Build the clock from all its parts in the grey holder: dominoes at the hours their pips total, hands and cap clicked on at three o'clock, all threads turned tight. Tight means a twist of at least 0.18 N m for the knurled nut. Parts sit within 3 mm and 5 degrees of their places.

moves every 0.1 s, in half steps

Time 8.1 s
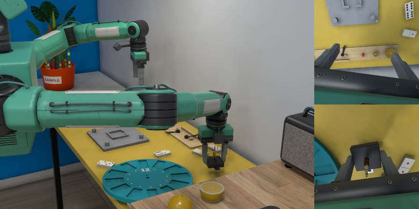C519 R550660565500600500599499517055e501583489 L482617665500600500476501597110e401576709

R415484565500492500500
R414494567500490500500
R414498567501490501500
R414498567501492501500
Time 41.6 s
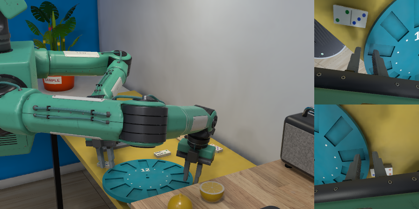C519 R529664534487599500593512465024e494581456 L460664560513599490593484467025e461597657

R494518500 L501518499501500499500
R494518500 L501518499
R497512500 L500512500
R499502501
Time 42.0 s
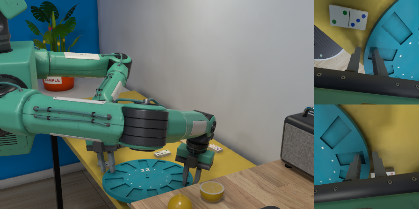C519 R529667533487599500593512465024e494583457 L461668560514599491593484467025e461599656

hold
hold
R497498500500500500475 L497498500500500500475
hold
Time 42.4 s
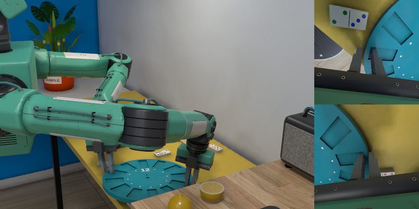C519 R529667533487599500593512465009e494583457 L460668560514599491593484467010e461599656

hold
hold
hold
hold
R499494501 L499496501
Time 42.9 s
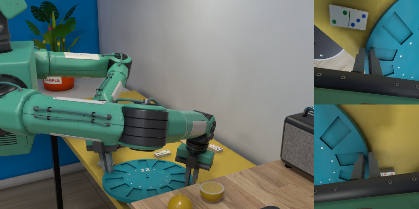C519 R529667533487599500593512465009e494583457 L460668560513599491593484467009e461599656

R499482501501500501500 L499482501
R499464501 L499464501
R497444500503500500500 L497446500501500499500
R497432500506500500500e494470492 L497432500
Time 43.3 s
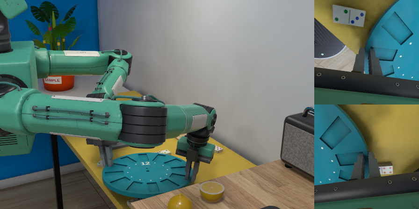C519 R529661533488599501593512465009e493580455 L461662560513599492593485467009e461596656

R497430500 L497426500504500499500e506450497
R499434501504500501500 L499430501504500499500e506448494
R499442501504500501500e499488499 L499440501504500499500e501456496
R499456501e497492494 L499456501e497470500
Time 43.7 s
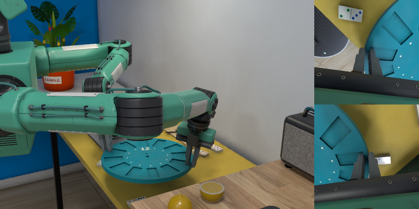C519 R529647533487599504593513465009e492574452 L460647560513599495593486466009e462585654

R499474501e499494499 L499474501
R499490501501500501500e501498504 L497490503500500500500
hold
hold
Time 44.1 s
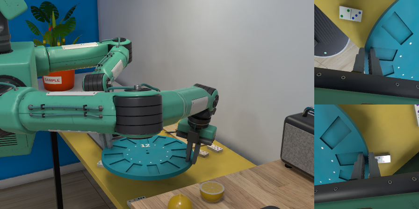C519 R529646534487599505593514465009e491573452 L461645560513599495593486466009e462583654

R497496500 B500501501
B499509508
B496522522
B493538537
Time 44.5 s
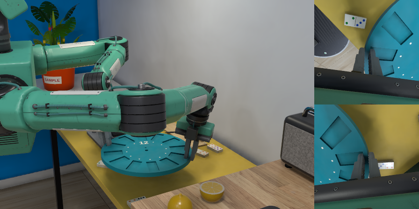C519 R527646545486599505594514469009e492573459 L458645568513599496594487470009e458583661

B491549548
L493496507 B490555553
B490554552
B491547546
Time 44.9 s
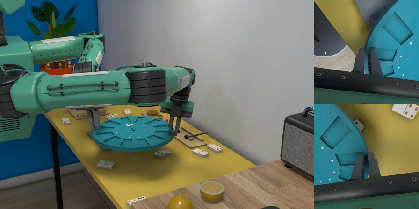C519 R515645591486599502598514484009e495573499 L443645604514599497598486485009e430583693

B493536536
B496521522
hold
hold
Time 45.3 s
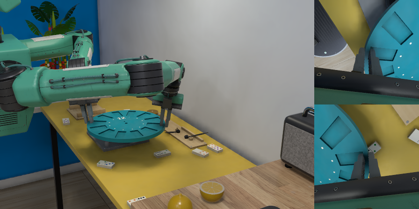C519 R509645606487599501599513489009e493573517 L436645615514599498598486490009e416583706

hold
hold
hold
hold
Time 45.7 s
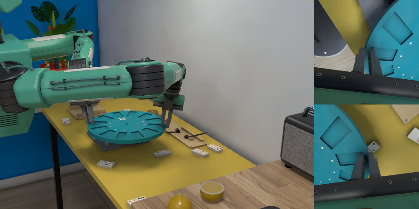C519 R510645605486599501598514489009e494573517 L437645614514599498599486490009e416583706

hold
hold
hold
hold
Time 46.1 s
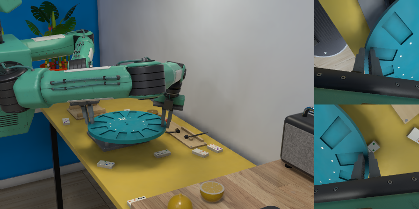C519 R510646605486599502598514489009e493573517 L437645614514599498599486490009e416583706

R489496492500518500500 L495496534500518500500
R478496482500534500500 L496496568500534500500
R468494478500542500500 L497496586499542499500
R464494479500542503500 L502498585500542497500
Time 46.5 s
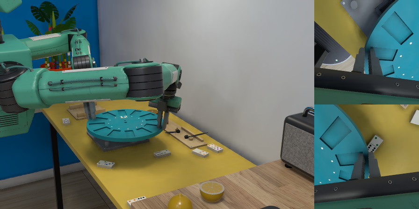C519 R506646601488599505593513465009e492573511 L437645627512599495593487465009e406584717

R461494480500542503500 L509498583500542497500
R457496481500544503500 L513498582501544499500
R453496483500544503500 L516496579501544499500
R449496487500542503500e491490478 L520496575500542497500
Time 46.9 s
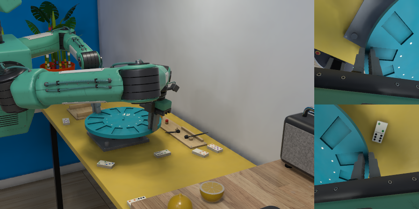C519 R497646598490599509576514437009e490572504 L440645644510599491576487437009e391584729

R446496490500542503500 L524498573500544497500
R443494493499542501500 L527498570500544497500
R441496496499542501500 L531498566500542497500e468500516
R436496500501542501500 L532498562500542497500e479500510
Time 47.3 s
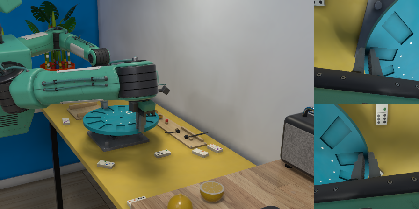C519 R485645597493599511552513415009e488569501 L447645659507599488552486416009e381585734

R434496503501542501500e500492506 L537496557500542497500e487502507
R432496507501542501500 L538496553500542497500e496502501
R430498513500542503500 L539498549500542497500
R431494517500542503500 L542496546500542497500
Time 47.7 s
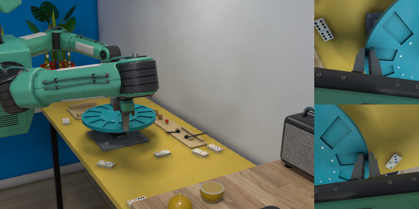C519 R471645599497599513521513403009e489567503 L455645670504599486522486403009e380585735

R428498520499542501500 L542500540500542497500
R434502523500538500500 L537502533501538499500
R455506515501524501500 L523506519501524499500
R482510505 L509510508
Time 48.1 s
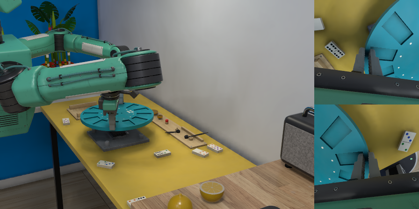C519 R461646603501599513498513401009e491565513 L462646676501599486499486401009e383587734

R494510497 L500508500
R499506496500498500500 L497504500
L497502500
R499500499
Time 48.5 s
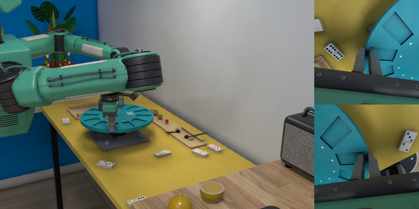C519 R460648603500599513498513401009e492567513 L462648676501599486498486401009e383588734

hold
hold
hold
R500500494 L496500499
R500504494500496500500 L494504497
